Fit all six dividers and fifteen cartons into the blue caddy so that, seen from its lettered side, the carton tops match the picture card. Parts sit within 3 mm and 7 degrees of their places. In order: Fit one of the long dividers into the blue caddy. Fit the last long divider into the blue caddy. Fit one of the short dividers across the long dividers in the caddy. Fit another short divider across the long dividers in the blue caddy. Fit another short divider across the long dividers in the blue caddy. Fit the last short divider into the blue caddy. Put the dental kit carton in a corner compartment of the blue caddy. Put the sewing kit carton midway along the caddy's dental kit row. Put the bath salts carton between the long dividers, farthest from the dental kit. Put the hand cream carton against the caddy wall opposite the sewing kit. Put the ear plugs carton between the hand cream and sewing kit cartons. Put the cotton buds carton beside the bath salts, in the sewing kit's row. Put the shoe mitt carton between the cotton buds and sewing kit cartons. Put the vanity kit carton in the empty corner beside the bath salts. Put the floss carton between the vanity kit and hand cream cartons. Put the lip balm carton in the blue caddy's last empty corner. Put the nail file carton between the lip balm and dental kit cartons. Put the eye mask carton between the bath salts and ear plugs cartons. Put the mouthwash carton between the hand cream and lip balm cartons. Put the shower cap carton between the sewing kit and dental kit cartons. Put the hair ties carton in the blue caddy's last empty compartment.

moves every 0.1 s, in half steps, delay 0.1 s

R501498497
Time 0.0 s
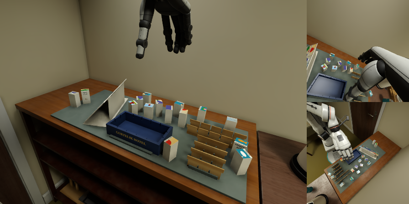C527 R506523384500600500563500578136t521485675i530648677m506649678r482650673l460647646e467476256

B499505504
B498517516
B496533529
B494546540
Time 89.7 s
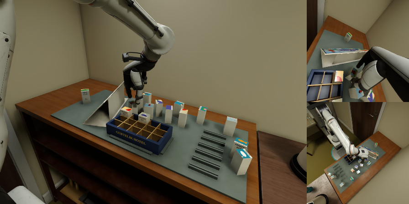C527 R482580417500600498444502583029t521532676i522601678m509562605r486557594l470556585e456483309

hold
hold
R501508498
R499516496501502498500
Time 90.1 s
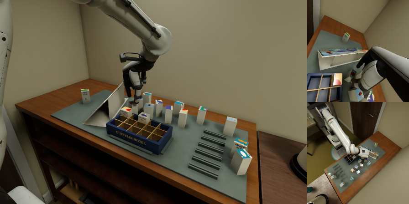C527 R481580417500600500445500584029t521532676i522601678m509562605r486557594l470556585e456483308

R499526496
R499530498500500500500t500502500i499497499
R501526498i500497499l500500499
R501514498t500506499i500493499m500500497r500501497l500500497
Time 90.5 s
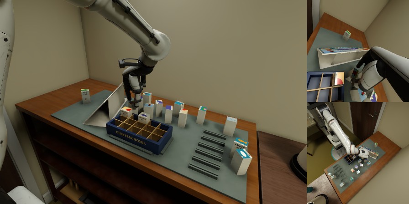C527 R481586417501600500446501584028t521532676i522601678m509562605r486557594l470556585e456483309

R499504498t500503500i500496500m500500501r501500500l501500500
Rt500503500m500500501l501500501
Rt500502501i499498501r500500502
Rt500503500i500497500
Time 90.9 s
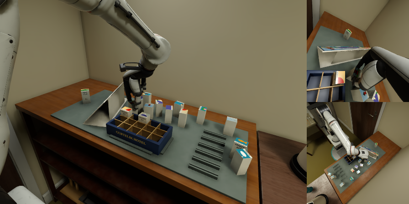C527 R481588417500600500446501584021t521536676i522596678m509562604r486557593l470556584e457484310

Rt500504500i500496500
Rt500502499r500500499l500500499
Rt500506499i500494499m500500497r500500497l500500497
Rt501509498i501490497m500499495r500500496l501500496
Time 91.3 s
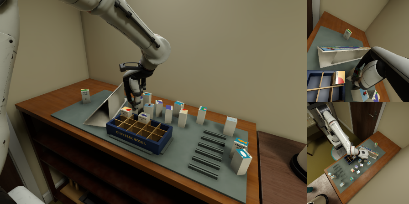C527 R481588417500600500446500584019t521538676i522595678m509562605r486557594l470556585e457483310

Rr500500496
R499494498t501510498i501490498m500500495r500500496l501501496
R499482498m500500495r500500496
R501464496500502500500r500500496l501501497
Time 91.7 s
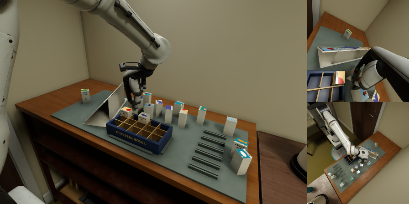C527 R481587417500600500446501584017t522539676i522593678m509561599r486557589l470557580e456483310

R503440491500510500500m500500496r500501496l500501497
R508420485500520500500m500500496r500501496l500501497
R516414476498536501500
R521424466496552501500m500501496r499501496l500501497
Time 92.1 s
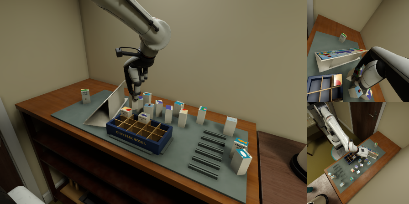C527 R482574415500600500456501590017t522539676i521593678m509561594r486558584l470558576e453481304

R526448461497560503500
R527472458497562503500
R527490458496564501500m500502498r500502498l500501498
R525498459496564501500
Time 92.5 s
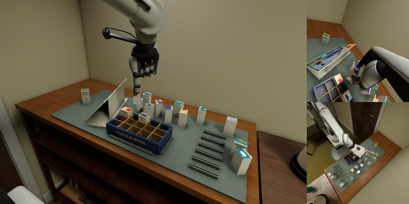C527 R487564407497600498500502600018t522539676i521593678m509562590r486558581l469559573e445477290

R525500459497562503500
R525500459497558503500
R525500459496558501500
R524500461496558501500
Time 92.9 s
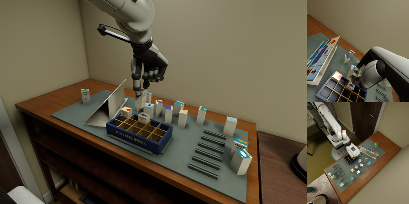C527 R492564399492600499540504591018t522539676i521593678m509564589r486560579l469560572e440476280

R524500461496560501500
R527502458497562503500
R528502456499564502500
R528502456497564503500
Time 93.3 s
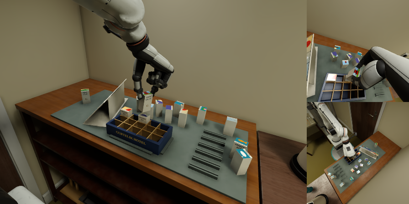C527 R498564390489599503580507559018t522539676i521593678m509564589r486560579l469560572e437476275

R526502456497564503500
R526502456499566502500
R526502454499566502500
R528504456499564502500
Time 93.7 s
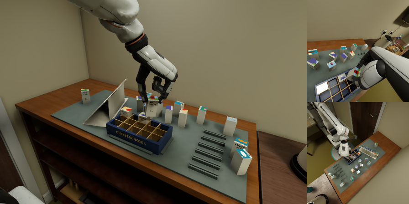C527 R504564382489599509598509519018t522539676i521593678m509564589r486560579l469560572e436476274

R528514456499564502500
R526530456499562504500
R521536464499552502500
R513534475498536501500
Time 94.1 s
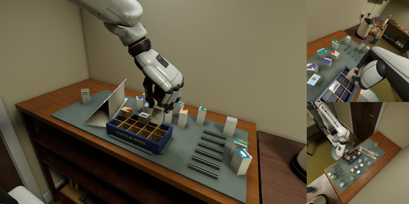C527 R510567372493598517594513468018t522539676i521593678m509564589r486560579l469560572e438476277

R506526486498520501500
R502514493
hold
hold
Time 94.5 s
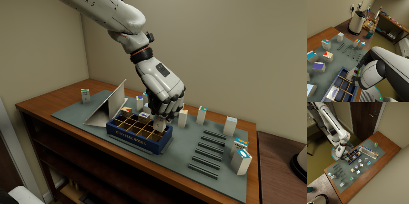C527 R512572370495598518589513455018t522539676i521593678m509564589r486560579l469560572e439476280

hold
R499506498499502498500
R501514496
R501516498
R501510498
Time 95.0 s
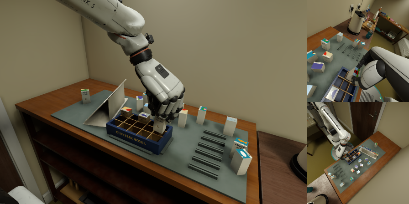C527 R512573369496598517588512455018t522539676i521593678m509564589r486560579l469560572e440476281

R501506496
R501506496
R497510505491500497500
R494518514479500494500
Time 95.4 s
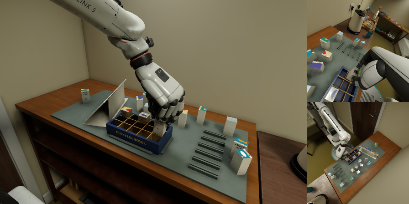C527 R512575369496598517588512455018t522539676i521593678m509564589r486560579l469560572e440476281

R494530521477500492500
R495540518479500494500
R497540511486500496500
R499530502t500507498i501493498r500501500
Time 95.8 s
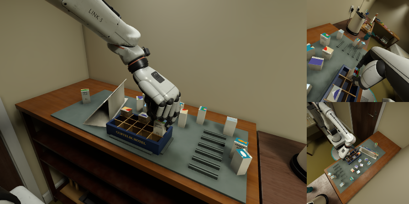C527 R511582372501600502589500454018t522539676i521593678m509564589r486560579l469560572e444477293

R499516498t500502500i500498500
R499508498t500499500i500501500r500499500
R501502498t500499500i500501500r500499500
Rt500498500i500502500
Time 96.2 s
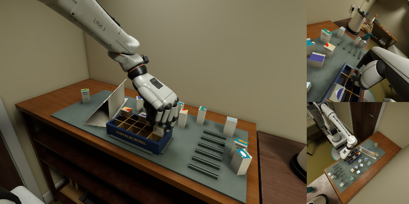C527 R511586372502600500589498454020t521538676i521594678m509564589r486561579l469560572e446478297

Rt500498500i500502500
Rt500495500i500506500m500499503r500500502l500499502
Rt500496500i500505500m500499508r500499503
Rm500499508r500498508l501497507
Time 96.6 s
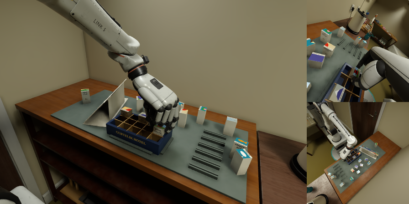C527 R511586372501600500589499454023t521536677i521596678m509564589r486559579l469560572e446478297

R499498498m499500509r500499506l501498504
R499488498m500500504r499499504l501498508
R500476500t500499500m500500503r499500503l501499506
R505470509m500500503l501499506
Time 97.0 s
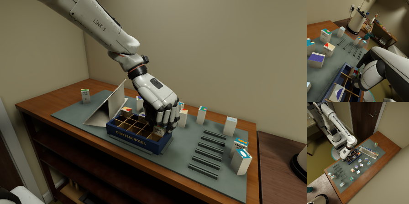C527 R511586372501600500589499454028t521533676i521601678m509563600r486558587l469557579e445478296

R511470524r500500503
R526480551498504501500m499500503r500500503
R538492576498508501500m500500503r500500503
R547502592500508500500r500500503
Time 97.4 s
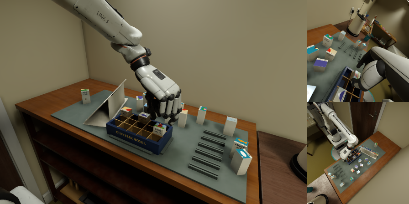C527 R513580376501600500588499453029t521532676i521601678m509562602r486557590l470555584e447479300

R549502598502508499500m500500502
R550500602502508501500
R550500602502508499500
R550500596502506499500m500500501
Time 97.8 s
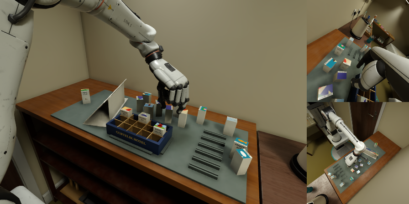C527 R524580400500600499585499447029t521532676i521601678m509562605r486557594l470555585e456489321

R543502587504506499500
R536500569504504499500
R522500544504502499500
R510496520
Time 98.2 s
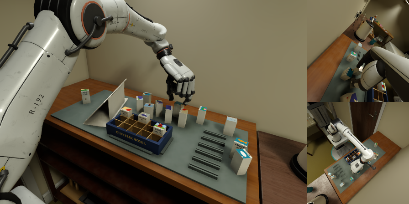C527 R533580419500600498582499443028t521532676i521601678m509562605r486557594l470555585e464505339

R504496505
R502498499502500499500
hold
hold
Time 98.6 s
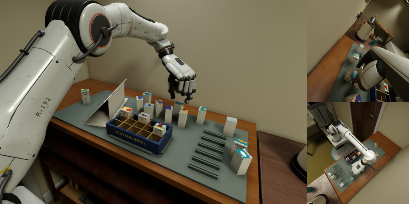C527 R535580421500600500582499442028t521532676i521601678m509562605r486557594l470555585e465508342

R500504500
R500514500
R500526500
R499530498t500502500i500497499
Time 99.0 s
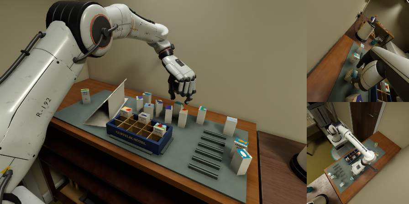C527 R535582422500600500581500442028t521532676i521601678m509562605r486557594l470555585e465508342

R499522498t500503500i500495499m500500499
R499512498t501506499i501492499m500500496r500500497l500501497
R501504498502502499500t500503500i500496500m500500501r500499500l501500500
Rt500503500i500497500m500500502r500500501l500500501
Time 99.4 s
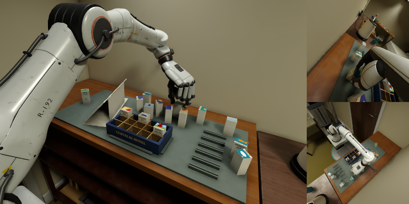C527 R535587422500600500582500442023t521535676i522597678m509562604r486557593l470556584e465509343

R499498498500500500500t500502501i500497501
Rt500503500
R499498498t500499500i499500500
Rt500503499i500497499m500500499r500500499l501500499
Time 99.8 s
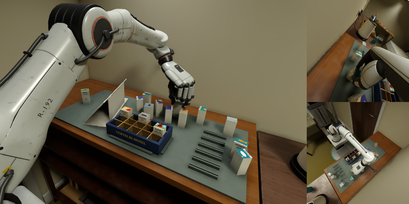C527 R535587422501600500581500442019t522538677i522595679m509562606r486557594l470556585e465509343

Rt500507498i500493497m500500496r500500496l501500496
R499496498t500510498i501491498m500499495
R499482498m500500495r500500496l501501496
R499464498500498500500t501510498m500500495r500500496l501501496
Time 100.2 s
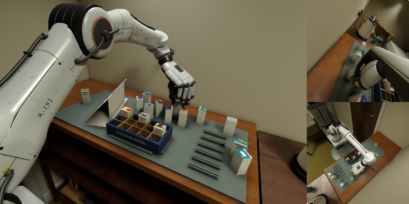C527 R535587422500600500581500442017t521539676i522593678m509561602r486557590l470556582e465509343

R496440493502492499500i501491498m500500495r500500496
R490422488502482499500m500500496r500501496l500501497
R482416481502466501500m500500496r500501496l500501497
R473424475502452501500m500500496r500501496l500501497
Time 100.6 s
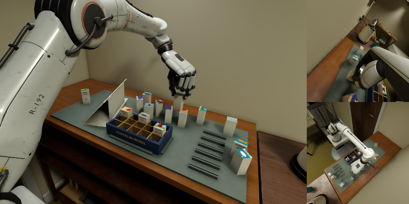C527 R534576421501600501585500447017t521539676i522593678m509562596r486557586l470557578e463504338

R468446470502442501500m500500496r500501496l500501497
R467470468502438501500m500501496l500501497
R467488468503436503500r499501497
R467494466505436503500
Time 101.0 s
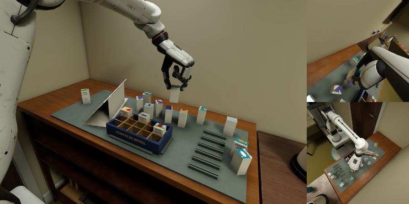C527 R528564415499600501599501487017t521539676i521593678m510562591r486558582l469559574e455487319

R469498466505436503500m500502499r499502499l500501499
R469496466503438503500
R470498469503440503500
R472498469504440505500
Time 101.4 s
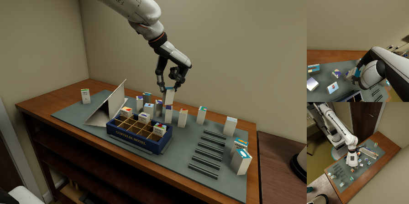C527 R519564408496600501591503540018t521539676i521593678m510564589r485560580l469560572e449479300

R474498470502444506500
R475496472501446504500
R475498474501450504500
R477498473502450506500
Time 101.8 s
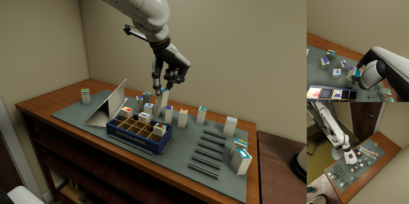C527 R513564402494600499566505575018t521539676i521593678m510564589r485560580l469560572e446477290

R478500475500450506500
R476500476499448504500
R473500475499444504500
R471498473500442506500
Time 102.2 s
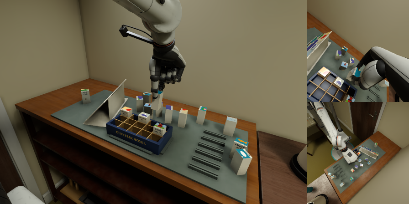C527 R508564397493600496537507593018t521539676i521593678m510564589r485560580l469560572e445476287

R470498471498440507500
R468500472495436506500
R467500473495436506500
R466500471495436506500
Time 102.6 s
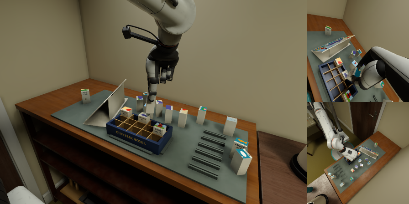C527 R501564391494599491492508599018t521539676i521593678m510564589r485560580l469560572e447477288

R468500470494436506500
R466502471493436504500
R466502471493436504500
R466510471493436504500
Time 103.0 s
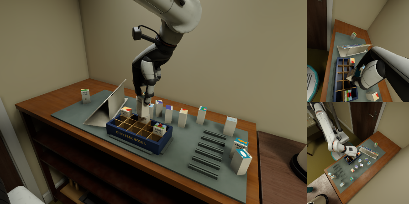C527 R494564384499599486447511584018t521539676i521593678m510564589r485560580l469560572e451478292

R466526471493438504500
R472536475492448502500
R480532483494466502500
R489522491497480503500
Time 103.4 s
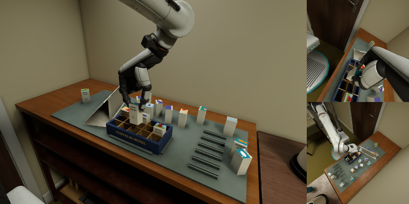C527 R487570378506598484414514550018t521539676i521593678m510564589r485560580l469560572e453479297

hold
R499502498
hold
hold
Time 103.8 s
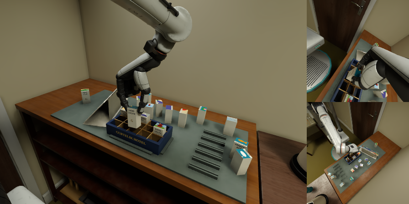C527 R486572377506598483412513545018t521539676i521593678m510564589r485560580l469560572e454479299

R499506498498498501500
R499514496498496501500
R499516496t500508499r500501499
R499512498
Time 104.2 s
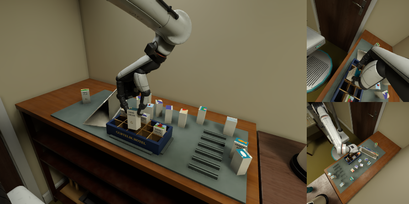C527 R486574377506598482411513543018t521539676i521593678m510564589r485560580l469560572e455480300

R501506502
R499504502502500501500
R502510493511500503500
R504518480521500506500
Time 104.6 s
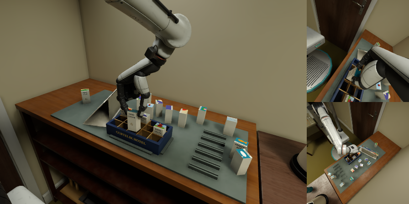C527 R486576378505599484411512543018t521539677i521593678m510564589r486561579l469560572e455480301

R505528475523500508500
R506538479521500506500
R505538488511500503500
R501528496504500501500t500507498i501493498
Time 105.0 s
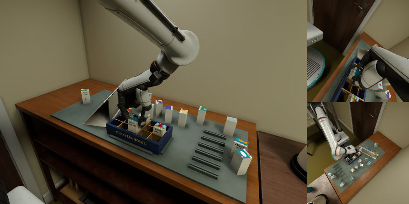C527 R487583374501600499410501544019t521539677i521593678m510564589r486561579l469560572e455479296

R499518498t500502500i500498500
R499508498t500499500i500501500
R499502498t500499500i500501500
Rt500498500i500502500
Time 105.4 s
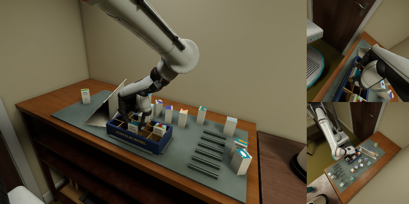C527 R487587374500600500410500544020t521538677i521595678m510564589r486561579l469560572e456479297

Rt500497500i500502500
Rt500495500i500505500m500499502r500499502l500499502
Rm500499508r500496505l500500504
Rt501497500m499499508r500497508l500498505
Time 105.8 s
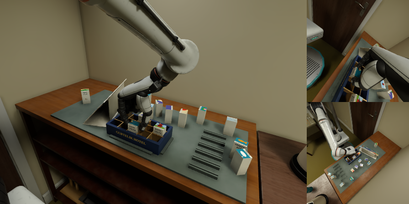C527 R487587374500600500410501544026t521534677i521598678m510564590r486560581l468559573e456479297

Rm499500509r500499505l501497508
R499492498r500500503l501498505
R499480498r500500503l501500504
R502464501500502500500m500500503l501500502
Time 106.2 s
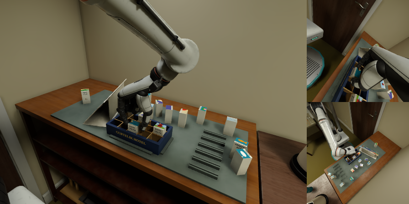C527 R487587374500600500410501544028t521532677i521601678m509563600r486558587l469557581e456479296

R509450508500508500500m500500503r500500503l500500502
R523454520500522500500m500500503r500500503l500499502
R538470536500538500500m500500502r500500503
R549490550501548502500m500499502r500500503l501499501
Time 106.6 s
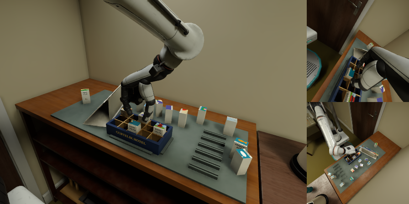C527 R491577378501600499416501555028t521532677i521601678m509563603r486557591l469556583e454479294

R555498556502556499500m500499502l501499501
R560498561501560498500
R560498561503560497500
R560498561503560497500
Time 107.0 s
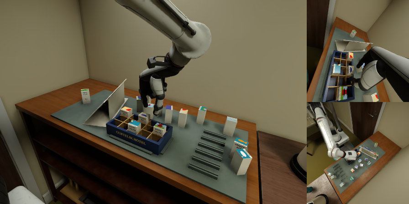C527 R503576390499600498445501584028t521532677i521601678m509561605r486557593l470555585e457480297

R560498561503562497500
R557504558505558496500
R555510556505556496500
R545514545503546495500
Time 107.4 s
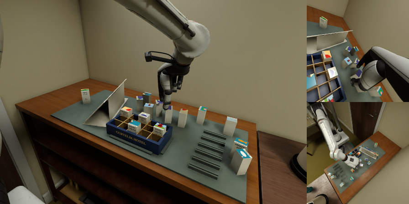C527 R515577402499600498482501598028t521532677i521601678m509561605r486557593l470555585e459481300

R530516531503532495500
R515512516505516494500
R504504507503506497500
R500500500
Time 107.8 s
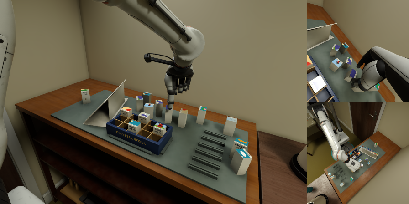C527 R522580410500600500508500600028t521532677i521601678m509561605r486557593l470555585e461482303

hold
hold
R497508497
R497518497
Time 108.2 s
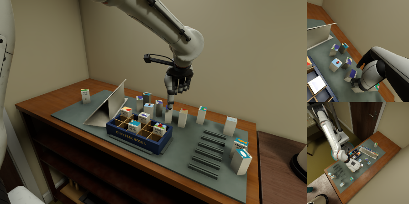C527 R522580410500600500508500600028t521532677i521601678m509561605r486557593l470555585e461482303

R497528497
R499530498t500503500i500497500
R499524498t500504499
R499514498t500502500i500498500
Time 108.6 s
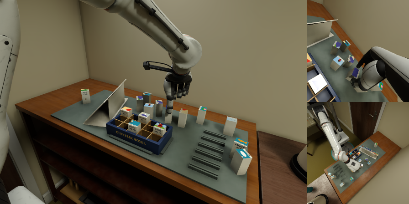C527 R522586410500600500508500600027t522532677i521601678m509561605r486557593l470555585e462483305

Rt500504500i500495500
Ri500495500
Rt500504500i500495500
Rt499500500i500499500
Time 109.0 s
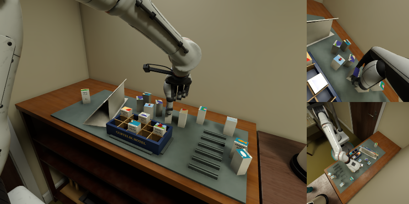C527 R522588410500600500508500600020t522537677i522596678m509561605r486557593l470555585e462483305

Rt500503499i500495499m500500499r500500499l500500499
Rt500507498i500492498m500500496r500500496l501500496
Rt501510498i501490498m500500495
R499496498i501491498m500500495r500500496l501501496
